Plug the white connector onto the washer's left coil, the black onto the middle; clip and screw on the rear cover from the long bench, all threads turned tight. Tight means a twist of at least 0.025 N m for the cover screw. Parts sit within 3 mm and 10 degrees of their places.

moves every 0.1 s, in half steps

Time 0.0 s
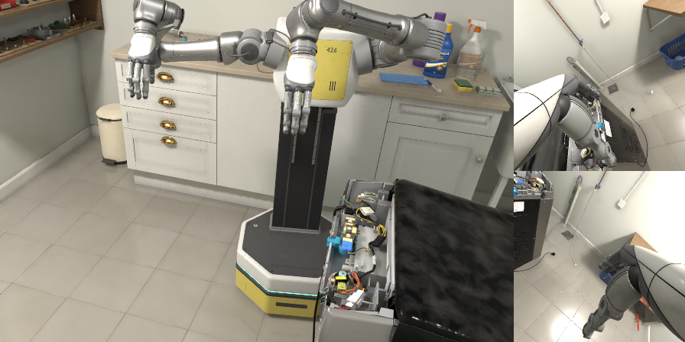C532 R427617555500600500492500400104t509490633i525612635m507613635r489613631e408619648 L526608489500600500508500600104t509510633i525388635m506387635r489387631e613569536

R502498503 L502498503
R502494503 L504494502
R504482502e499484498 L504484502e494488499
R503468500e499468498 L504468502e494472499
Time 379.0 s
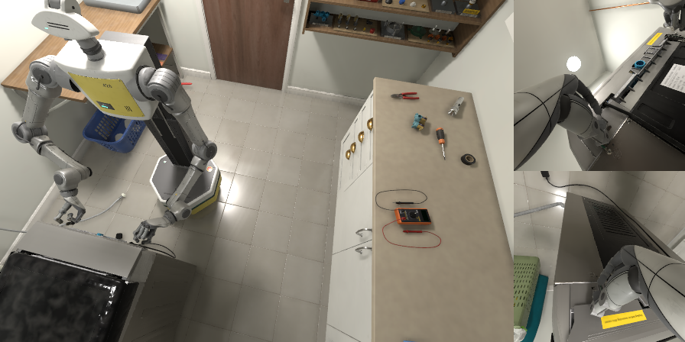C564 R276776317454515413540592495005t517536622i518567624m507547580r489544571e229735420 L371776295454518413540592498004t517464623i519435624m507452574r489456567e436763413

R504504500525502601500 L505506497524500599500m500500506r500501505
R504504500526502602500 L502506499525498601500m500500502
R501504502525502601500 L501506502525498601500m500500502r500500502
R502500503518502579500 L499502503519498581500m500500502
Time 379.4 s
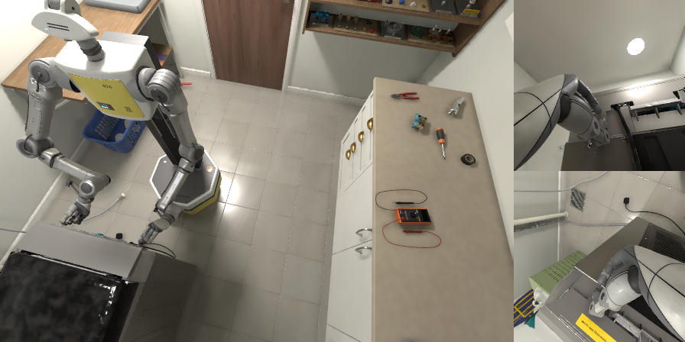C564 R276777316450494413470595511005t517536622i518567624m507547580r489544572e243737402 L371777294448497415470594514004t517464622i519434624m507452578r489457571e419765412

R502496503510502541500 L498500501510498541500
R502496499 L499498498
R500498493 L498498494
R499500491 L497498492
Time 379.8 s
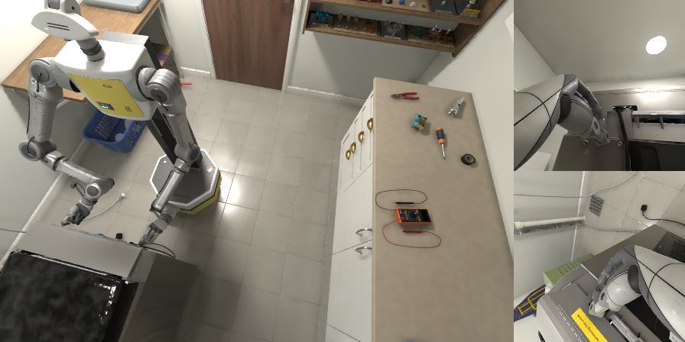C564 R276777315450491414460591514005t517536622i518567624m507547580r489544572e247737398 L371776293449493414460590516004t517464622i519434624m507452580r489457571e413765411

R498500494 L497498492m500501501
R498498497 L500498496
R500496500
hold
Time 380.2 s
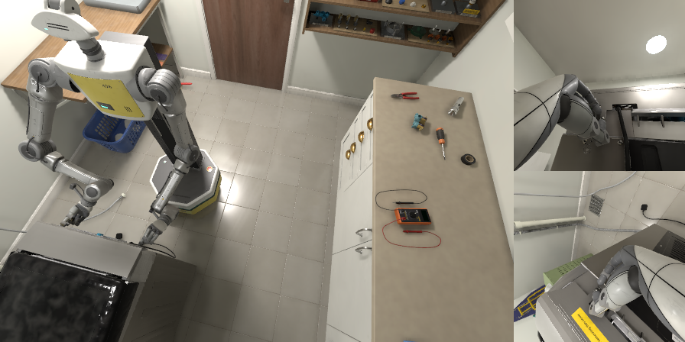C564 R276777315450492414460591514005t517536622i518567624m507547580r489544572e247737397 L371777292450494414461590516004t517464622i519434624m507453581r489457571e413765410

hold
hold
R502500499 L498498501498500501500
R502500499498502501500 L498498501498502501500
hold
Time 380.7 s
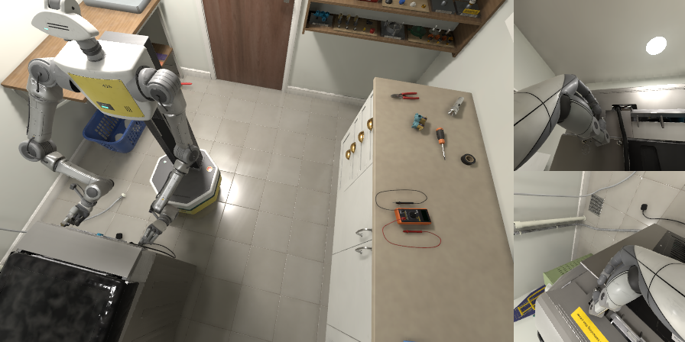C564 R276777314450491414460591514005t517536622i518567624m507547580r489544572e247737397 L371776292449493414460590516004t517464622i519434624m507453581r489457571e413765409

hold
hold
Rt500503500i500497500 Lt500497501i500504500
Rt501505500i501495500 Lt500496501i500505500
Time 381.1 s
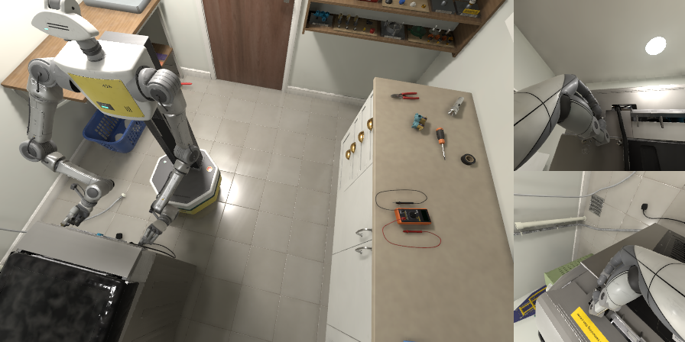C564 R276777314449491414460591514003t517537622i518566624m507547580r489544572e248737397 L371776292449493414460590516002t517463622i519436624m507453580r489457571e413765409

Lt501495500i501505500
Rt501505500i501495500 Lt501494500i501506500
Rt501505500i500495500 Lt501494500i501506500
Ri500495500 Lt500499500i500503500
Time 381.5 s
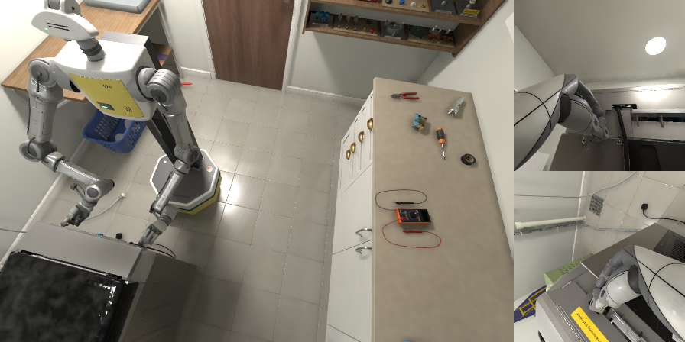C564 R276777314449491414460591514000t518542623i519560624m507547580r489544572e248737397 L371777292449493414460590516000t518458624i520442625m507453580r489457571e413765409

Rt500499500i500495500 Lt501494497i501505497m500500499r500500499
Rt501506498i501495497m500500499r500500499 Lt501486493i502512492m500500497r500500497
Rt501512495i502490494m500500497r500500497 Lt503478489i504518487m500500496
Rt501510496i501494496m500500496 Lt503478489r500500497
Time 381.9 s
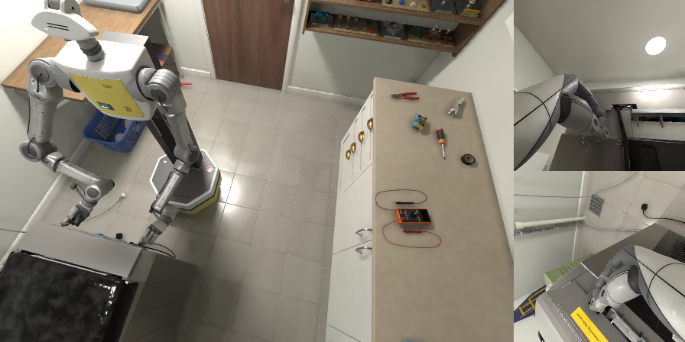C564 R276777314449491414460591514000t518542623i520558624m507547578r489544570e248737397 L371777292449493414460590516000t518459623i519442624m507453577r489457569e413765409

R501498502498500494500t501510496i501493496r500500497 L501498502497500492500t503476488i504519487m500500497r500500497
R501496502496500479500t501507498i501496498m500500497r500501497 L500496500494500480500t503477488m500500497r500500497
R501496502492500469500 L500496500492500469500t503477488m500500497r500500497
R501496502492500465500m500500499r500500499 L500494500490500466500t503477488m500500497r500499497
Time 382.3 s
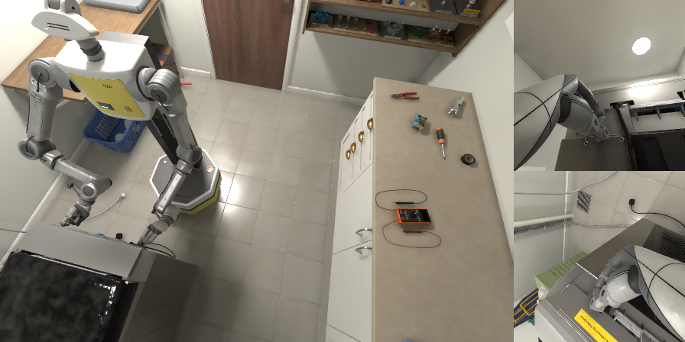C564 R276777314448496415475596511000t518542623i520559624m507547575r489545566e245737399 L371777292448498414475596513000t518458623i520442624m507453574r489457565e416765409

R500496500492500465500 L500494500490500466500t503477489m500500497r500499497
R500496500492500465500t501506497m500500501r500500501 L500494500490500466500t503477489m500500497r500499497
R498496501490500466500 L498494501492500465500t503477488m500500497
R498496501490498466500 L498494501492500465500t503477488m500499497r500499498
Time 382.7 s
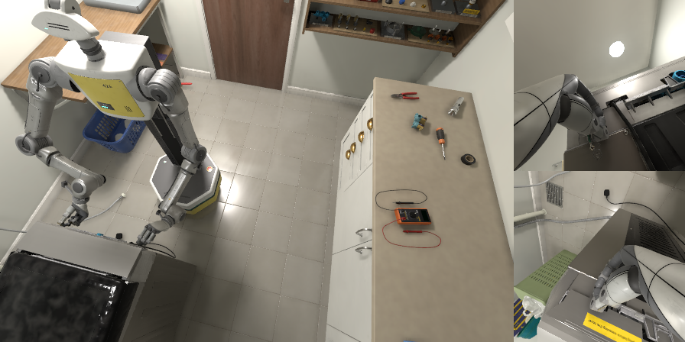C564 R276776314448504415500600505000t518542623i520558624m507547576r489544567e240736404 L371776292449506414501600507000t518458623i520442624m507453570r489455562e422765409

R498496501490498466500 L498494501490500466500t503477488
R498496501492500465500 L498494501490500466500t503477488r500498499
R498496501492500465500 L498494501490500466500t503477488m500499499
R498496501490500466500 L498494501490500466500t503477488
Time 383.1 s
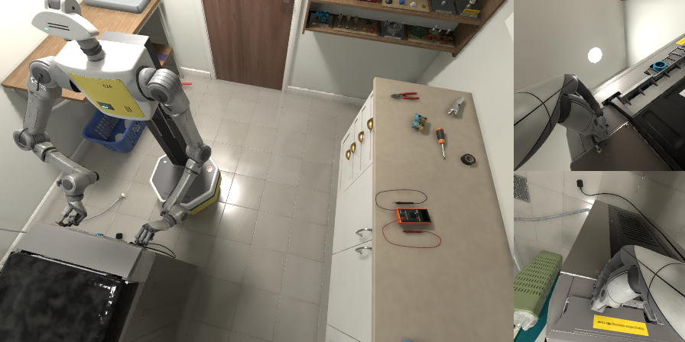C564 R276776314451512414526597499000t518542623i520558624m507547576r489544567e235736411 L371776292452513413526597500000t518458623i520442624m507452568r489453560e428764410

R498496501490500466500 L498494501490500466500t503477488
R498496501492500465500 L498494501493500467500t503477488
R497496502492498465500 L498494501492500465500t503477489
R497496502490498466500 L498494501490500466500t503477489
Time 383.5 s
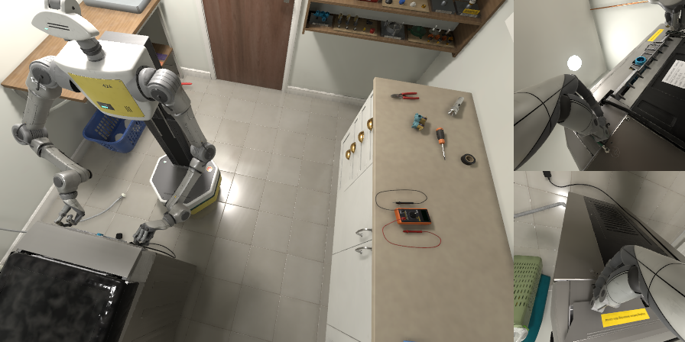C564 R276776314455519413549587493000t518542623i520559624m507547576r489544567e230735418 L370776292456520412550587495000t518458623i520442624m507451568r489453560e435763411

R497496502493500474500 L498496501493502474500t503477489
R498498501496500486500 L499496503t503477488
L499496503498500497500t503477488
Lt503477488
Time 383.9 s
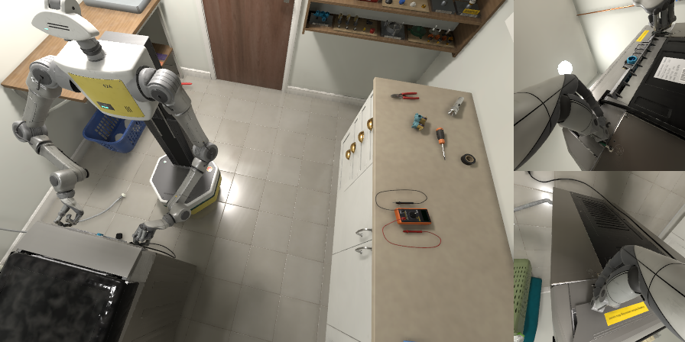C564 R276776314457521412557582491000t518542623i520559624m507547576r489544567e229735422 L370776292458522412557582493000t518458623i520442624m507451568r489453560e437762410

Lt503477488
R499498503497500492500 L498496501497502492500t503476488
R498498501495500477500 L498496501495502477500t503476488
R497496502491500468500 L497494502493500467500t503477489i504519488
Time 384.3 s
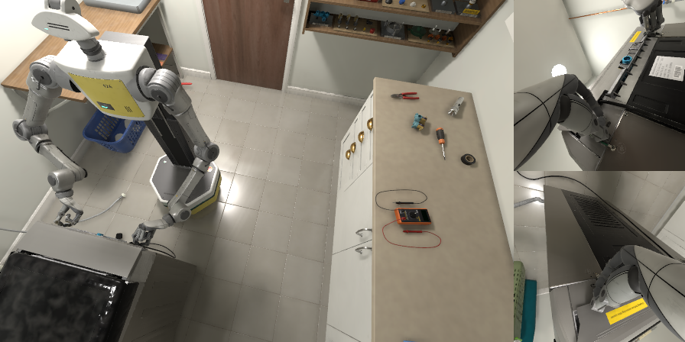C564 R276776314459523412565575489000t518542623i520559624m507547576r489544567e228735424 L370776292460524412566575491000t518458623i520442624m507451568r489453560e439761410

R497496502491500463500 L497494502491500463500t503477489
R497496502489500462500 L497494502491500463500t503476488
R497496502489500462500 L497496502491500463500t503476488
R497498502491500463500 L497496502491500463500t503476488
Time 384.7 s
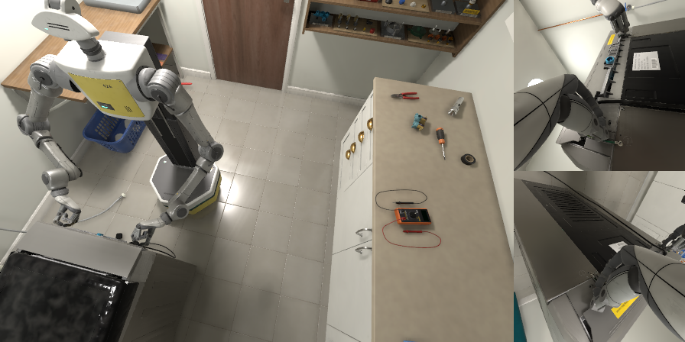C564 R276776314466527410583553485000t518542623i520559624m507547576r489544567e227737433 L370776292468529410583554488000t518459623i519443624m507451568r489453560e445759409

R497498502491500463500 L497496502489502462500t503476488
R497498502489500462500 L497496502489502462500t503476488
R497498502489500462500 L497496502491500463500t503476488
R497498502491500463500 L497496502491500463500t503476488
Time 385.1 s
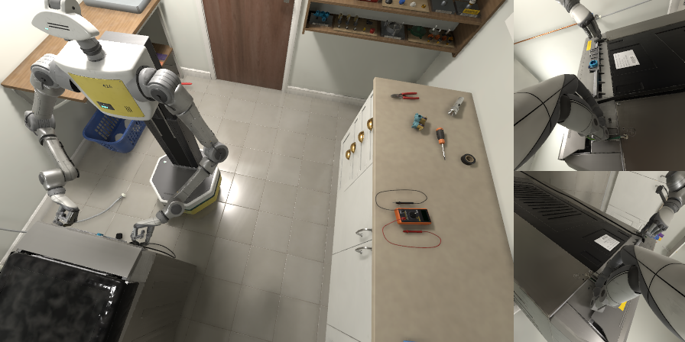C564 R276776314474530408595527482000t518542623i520559624m507547576r489544567e229740441 L370776292477530408595527485000t518459623i519443624m507451568r489453560e452755405

R497498502491500463500 L497496502491502463500t503476488
R497498502491500463500 L497496502491502463500t503476488
R497498502491500463500 L497496502491500463500t503476488
R497498502488500463500 L495496503491500463500t503476488
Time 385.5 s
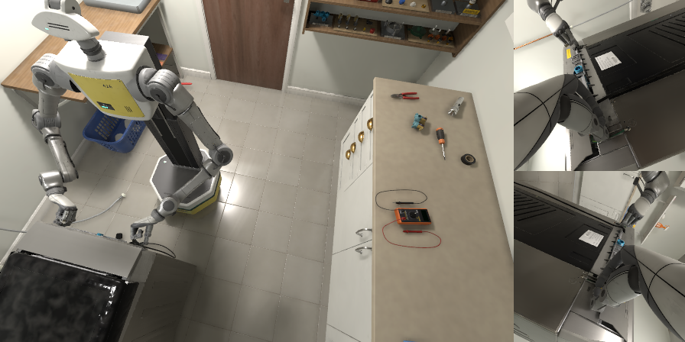C564 R276776314483530406598499482000t518542623i520559624m507547576r489544567e232744446 L370776292485529406599499484000t518458623i519442624m507451568r489453560e460749398

R497498502488500463500 L495496503491502463500t503476488i505520486
R497498502491500463500 L495496503491502463500t503476488e524452437
R497500502491500463500 L495496503491502463500t503476488
R497500502491500463500 L495498503492500462500t503476488
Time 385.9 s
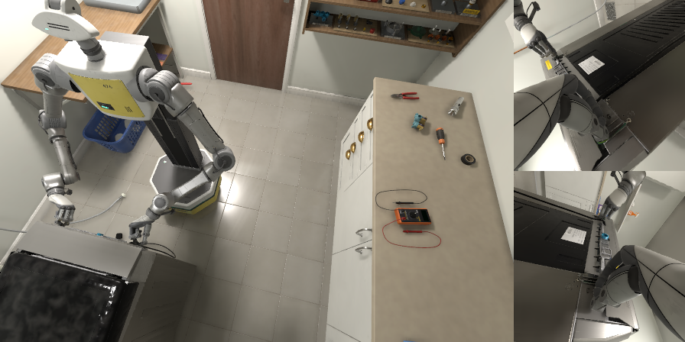C564 R275776314491526404594471483000t518542623i520558624m507547576r489544567e237747449 L370776292492526404595471485000t518458623i519442624m507451568r489453560e465739386

R497500502491500463500 L495498503492500462500t503476488
R497500502491500463500 L497498502492502462500t503476488
R497500502491500463500 L497498502492502462500t503476488
R498500501492500462500 L497498502492500462500t503477488i505520487
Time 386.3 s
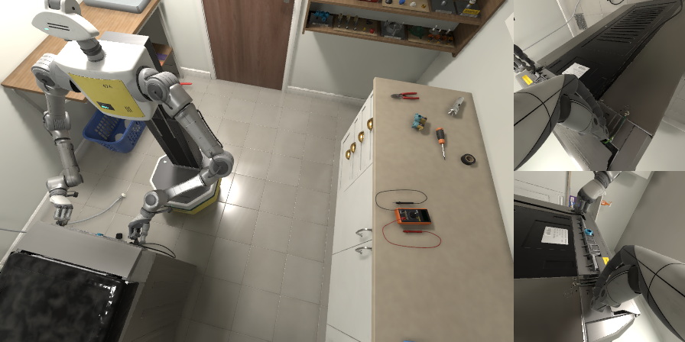C564 R275776314498522402582445486000t518542623i520558624m507547576r489544567e241750448 L370776292499521402583445488000t518458623i519442624m507451568r489453560e466730373

R498500501492500462500e517510486 L495498503491500463500t502481491i503517490
R499502503491500463500 L495500503491500463500t502484492i503514492m500500501r500501501
R499502503491502463500 L497500502491500460500t502483492i503515491m500500502
R499502503491502463500 L497500502491500460500t502482491
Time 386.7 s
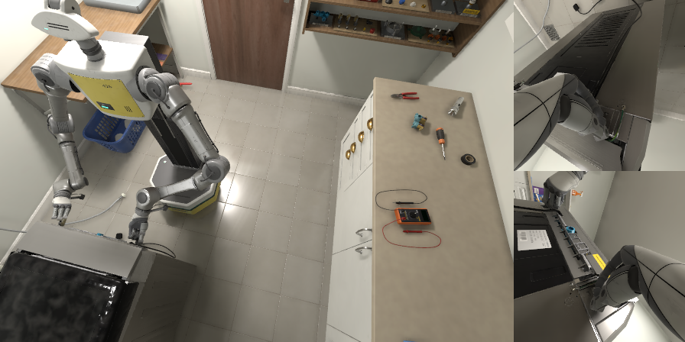C564 R275776314503515401564424490000t518542623i520558624m507547576r489544567e245753446 L369776292504513401565424492000t518458623i519443624m507452569r489454561e461725365

R499502503491500463500 L497500502492500462500t502482491i503516490r500500501
R499502503491500463500 L497502502492500462500t502481491i503517490
R501502502491500463500 L498502501492500462500t502480490i503517489
R501500502491500460500 L498502501492498462500t503479489i503519488
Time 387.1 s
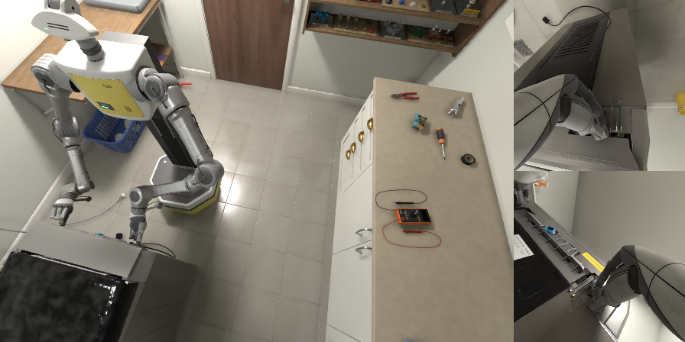C564 R274776314506507400541409496000t518542623i520558624m507547576r489544567e251756443 L369776292506505400542409498000t518456623i521446622m507451570r489454562e454724359

R501502502492500462500t502507497 L498504501492498462500t503478489m500500499r500500499
R501502502491500463500e527512475 L498504501492498462500t502480491i503515491
R503502501491500463500t503507497 L498504501492498462500t502484493i502511494
R503500501491500463500t503507497 L500504500492500462500t501488495i501508496m500501501r500500501
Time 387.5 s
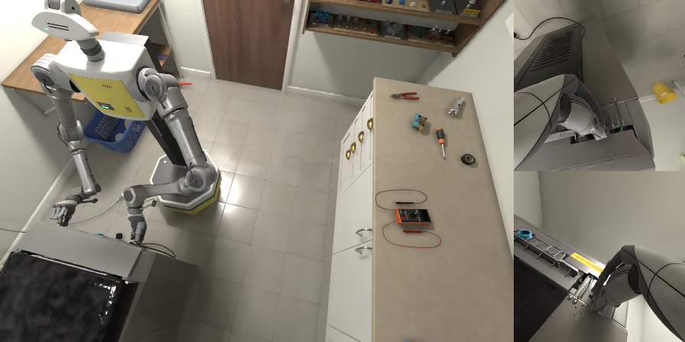C564 R274776314507498400514401503000t518543623i520558624m507547576r489544567e257758438 L369776292507497400515401504000t519456622i520446622m507451569r489454561e446724355

R503500501491500463500t503506497 L500504500492500462500t501492497i501504498m500501503r500501502
R504500502491500463500t503506498i500496499 L502504499491498463500t501494498i501503499m499501504r500501504
R504500502492500462500 L502504499491498463500m499500504r500501504
R506500501491500460500t503507497 L502504499491498460500t501492497
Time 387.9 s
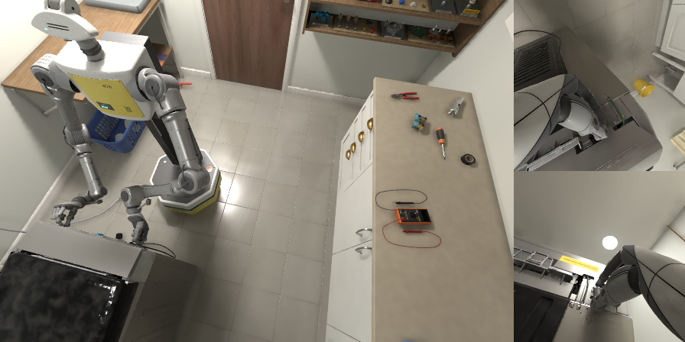C564 R274777315506490401487401509000t518543623i520557624m507547576r489544567e264761435 L369776292505488401488401511000t518457623i521445622m507453573r489455565e439725352

R506498501489500462500 L502504499491498460500t501491497i500505498m500500502
R506498501491500463500 L502504499492498462500t501491496
R506498501491500463500 L502502499491500463500t501492497i500504499
R507498500489500462500 L503502501491500463500t501493497i501503499
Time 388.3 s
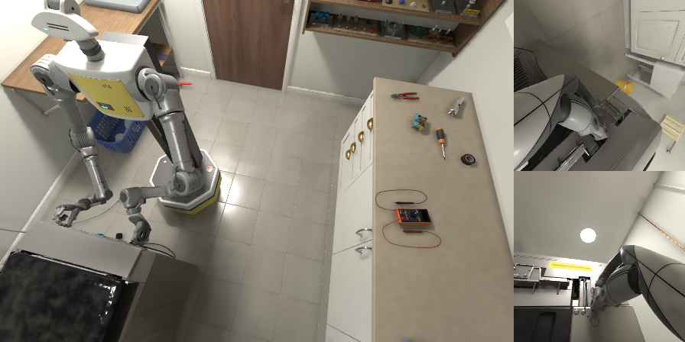C564 R274777314502482402460410516000t518543623i520557624m507547576r489544567e272763431 L369777292501481402461410517000t518457623i520445622m507453574r489455566e431727351

R507498500491498463500 L504502500491498463500i501504499m500500501
R507496500493498471500 L503502498493498471500t501492497i501505498
L502502499497498485500t501491496
R506492501500500496500 Lt501490496i501506497m500500499
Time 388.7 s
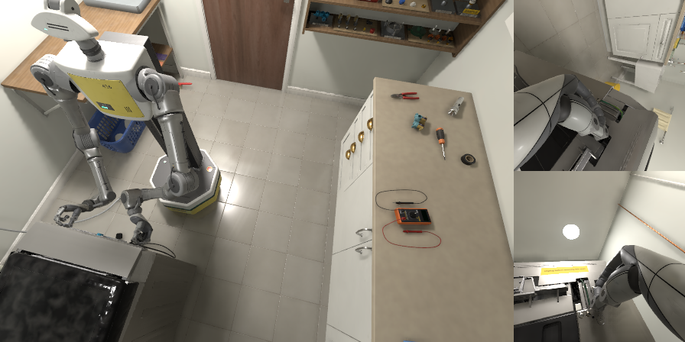C564 R274777314499479402446418519000t518543623i520557624m507547576r489544567e278763429 L369777292498477403446418520000t518456623i520445622m507453575r489455566e426728351

Lt501490496
Lt501493498i500503499
R506494501499500498500t501504499i500499500 L503500501501500497500t501495498i500502500m500500501
R507494503497500492500t500501500i500501500 L503500501499500491500t500500499i499497501m500500502r500501502
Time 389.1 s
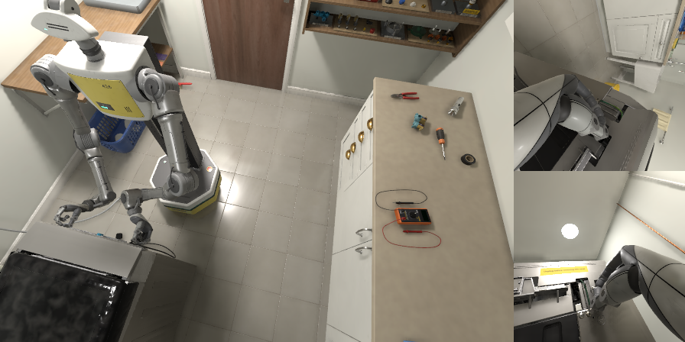C564 R274777314498478402444419519000t518543623i520557624m507547576r489544567e278763429 L369777293498477403444419520000t518457623i520445623m507453574r489455566e426728351

R507494503495500489500t500499500 L501502502498500489500t499506499i498491501m500500505r500501505
R508494505496498491500 L502502503496500491500t499507499i498489501m500500505r500501505
R507494507498498494500t500499499i500501500e500500500 L504500507498500494500
R506496513t500499499i500502500e495500508 L506500513
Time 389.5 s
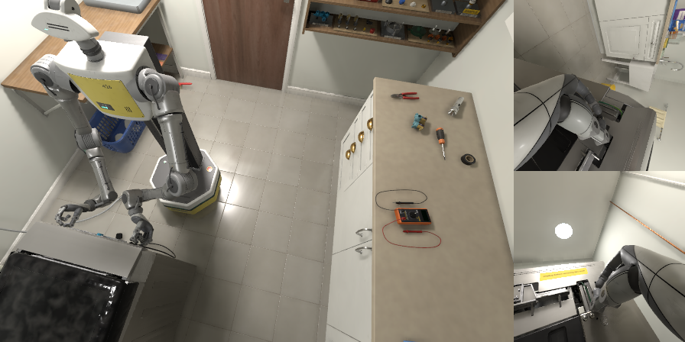C564 R275777315497477403439423520000t518541623i520558624m507547576r489544567e279764430 L370777293496475403440423522003t517464622i519435624m507453580r489457571e425728351

R501496513505500518500t499496499i499506500e479498511 L503498515506500520500e516496499
R500494507515500557500t499494500i499508500m500500502r500499502 L499496510514500558500e543490501
R498492504521500584500r500499503 L496494505521500584500
R498492504523500595500i499503500m500500502r500499503 L497492502522500593500
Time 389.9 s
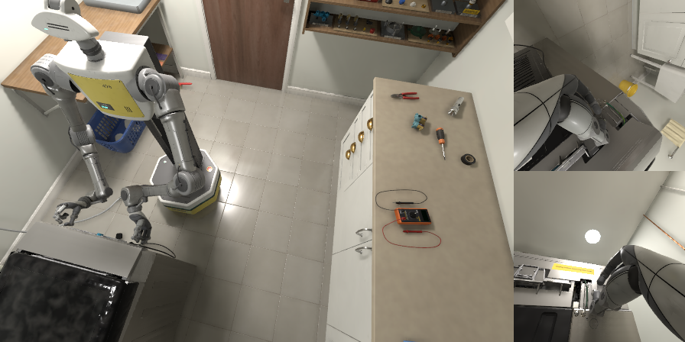C564 R275776316504488401477403511004t517536623i519566624m507547578r489543569e270763434 L370777295505486401478403512004t517464622i518434624m507453580r489457571e433727352

R498490504522500597500m500500502 L498490501523502595500
R502490503524498596500m500500502r500500501 L501490502523502595500
R503492501524498596500 L502492503522502597500
R504492502524498596500 L501492502521502596500
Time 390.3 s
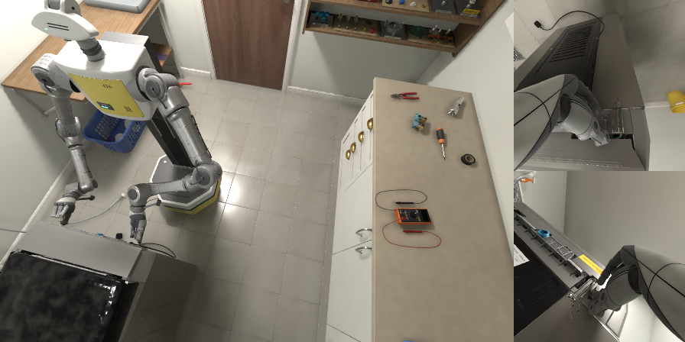C564 R275776316505509401544411494005t517535623i518566624m507547579r489543571e253757444 L369776295508508401546411497004t517464622i518434624m507453580r489457571e452725359

R504492502524498596500 L503492501521504596500
R504492502524500596500 L506490501521504596500
R506492501524500596500 L506492501522504597500
R506494501524498596500 L506494501521504596500
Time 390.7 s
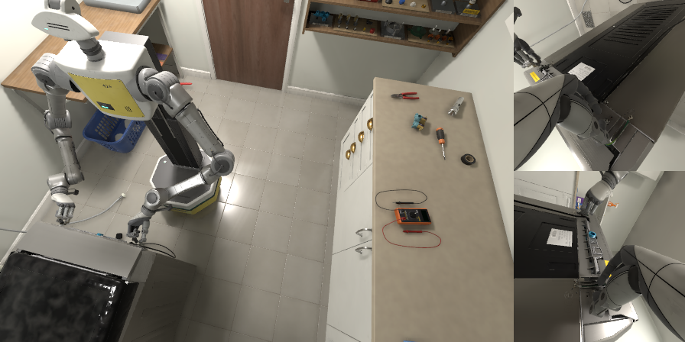C564 R276776317492525404591462483005t517535623i518566624m507547579r489543571e241750451 L369775295496525403592463486004t517464622i518434624m507453580r489457571e467731376

R504494500523498595500 L507498500520504594500
R504496500523500595500 L510502501522502593500
R506498501525500594500e454458444 L514502500520500594500
R506500501525500594500 L514502500521500596500
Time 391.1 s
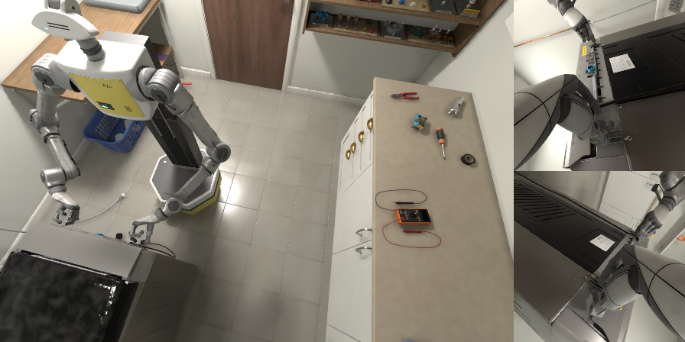C564 R276776316473529408593532483005t517535623i518566624m507547579r489543571e231743445 L370775295474531408594531484004t517464622i518434624m507453580r489457571e456753404

R507502500525502594500 L512504500522498597500
R504502500525502594500 L509504499522498597500e407542534
R504502500526502592500 L507504500521498596500e413532516
R504504500526502592500 L507504500521498596500
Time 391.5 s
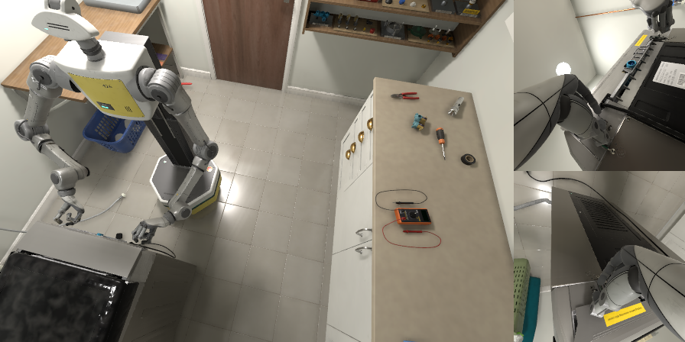C564 R276776316456518412551586492005t517535623i518566624m507547579r489543571e229736425 L371776295455521413552586494004t517464622i518434624m507453580r489457571e438762413

R506506501526502595500 L506506501522498597500
R504506502526504595500 L503506501524498596500
R503506501525504594500 L503506501523498595500
R503506501525504594500 L501508502523498595500
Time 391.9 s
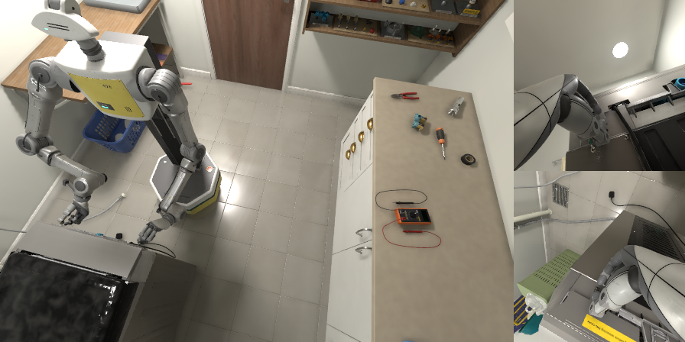C564 R276776316449499414484598508005t517535623i518566624m507547579r489543571e240737405 L371776294447500415485598510004t517464622i518434624m507453580r489457571e421765412

R503506501519504574500 L498506501520498575500
R503502501509502537500 L497502502511498538500
R502500499 L497500499
R498500494 L497498492
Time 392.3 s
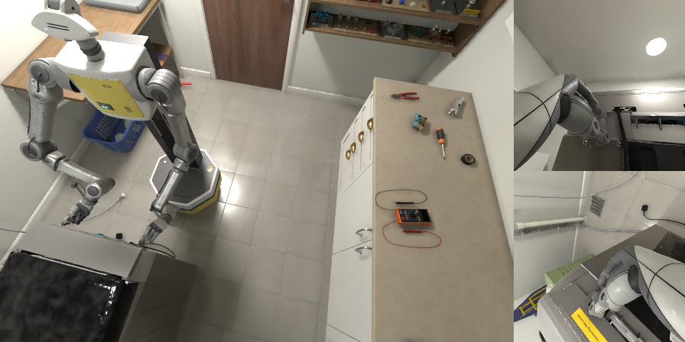C564 R276776316450491414460590514005t517535623i518566624m507547579r489543571e247738398 L371776294449492414460590516004t517464622i518434624m507453580r489457571e411766412

R498500489 L497498488
R499500491 L499500491
hold
hold
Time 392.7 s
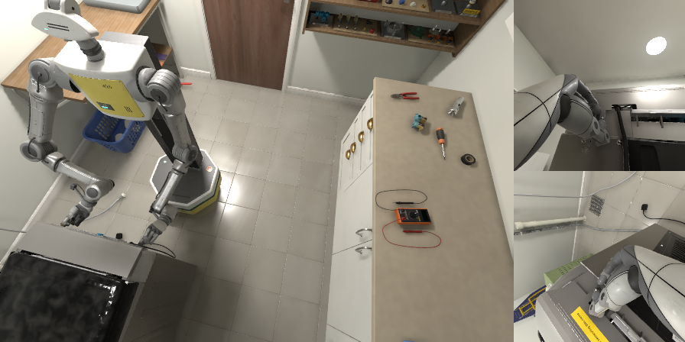C564 R276777314449491414460591514005t517535622i518566624m507547579r489543571e248737397 L371777292449493414460590516004t517464622i518434624m507453580r489457571e410765410

hold
L500498500
L501498497
hold
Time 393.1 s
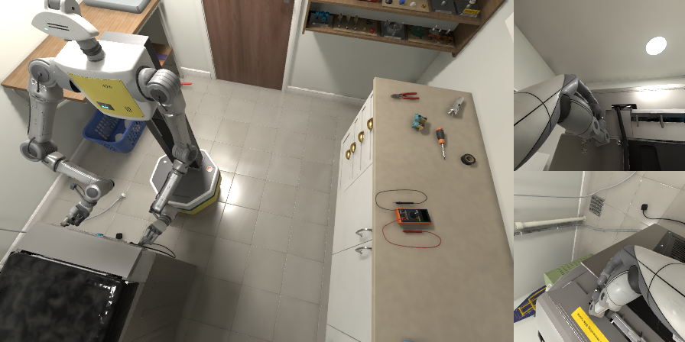C564 R276777314449491414460591514005t517535623i518566624m507547579r489543571e248737397 L370776292449493414460590516004t517464622i518434624m507453580r489457571e410765410

hold
Rt500502500i500498500 Lt500499500i500502500
Rt501505500i501495500 Lt501496500i501505500
Rt501505500
Rt501506500i501495500 Lt501496500i501505500
Rt501506500i500495500 Lt501496500i500505500
